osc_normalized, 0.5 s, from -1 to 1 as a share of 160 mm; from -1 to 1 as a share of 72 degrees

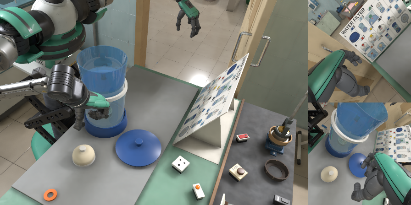R 464 -354 236, -1 -12 -99, 12 99 -12, 26, tips 16 18 108, 16 76 109, 6 43 74, -10 40 65, -21 39 59. L 526 318 268, 0 0 -100, -96 27 0, 66, tips 15 -6 124, 24 -87 125, 6 -87 125, -10 -40 66, -21 -39 60. Base. Camera 812 -761 800, -26 70 -67, 90 42 9

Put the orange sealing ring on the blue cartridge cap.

[-0.239, -0.628, -0.554, 0.075, 0.001, 0.126, 0.35, 0.000, 0.000, 0.000, 0.000, 0.000, 0.000, 0.000, 0.000, 0.000, 0.000, 0.000, 0.000, 0.000, 0.000, 0.000, 0.000, 0.000, 0.000, 0.000, 0.000, 0.000, -0.38, 0.000, 0.000, 0.000, 0.000, 0.000, 0.000, 0.000, 0.000, 0.000, 0.000, 0.000, 0.000, 0.000, 0.000, 0.000, 0.000, 0.000, 0.000]
